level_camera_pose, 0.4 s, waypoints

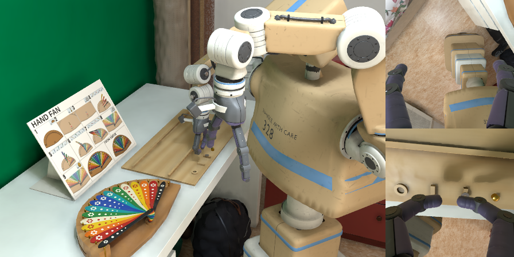R 28 904 1566, 0 100 0, 36 0 93, 19, tips 0 -19 130, 0 17 130. L 70 510 857, 0 100 0, -44 0 90, 126, tips 0 75 146, 0 -74 147. Base. Camera 1678, 0 46 89, 100 0 0
R507726642500600500536500593019t500500500i500500500 L517627464500600500456500590126t500500500i500500500 B500500500

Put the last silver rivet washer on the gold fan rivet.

R513728647500600500543500590020
